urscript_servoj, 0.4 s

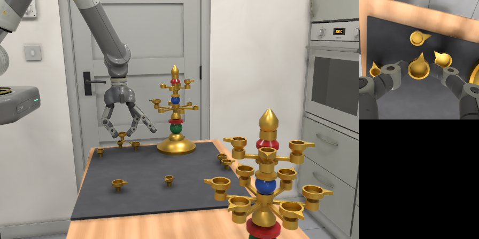R joints -11 26 10 128 -18 30 6, 451 138 84, 1 0 -100, 96 27 1, 29, tips 0 -28 176, 30 114 165, 0 24 178, -30 114 166. Torso joints 841. Base. Camera 616 -1077 438, 4 97 -25, 100 -5 -2
servoj([-0.1838, 0.4603, 0.1725, 2.2325, -0.3130, 0.5275, 0.0960])
rq_move(207)
set_thumb([0.000, -0.028, 0.176])
set_index([0.030, 0.114, 0.165])
set_middle([0.000, 0.024, 0.178])
set_ring([-0.030, 0.114, 0.166])
set_torso([0.841])
set_base([0.000, 0.000, 0.0000])

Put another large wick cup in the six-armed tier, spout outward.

servoj([-0.2456, 0.3764, 0.2645, 2.1397, -0.3605, 0.7505, -0.0454])
rq_move(231)
set_thumb([0.000, -0.021, 0.174])
set_index([0.030, 0.101, 0.174])
set_middle([0.000, 0.014, 0.174])
set_ring([-0.030, 0.104, 0.172])
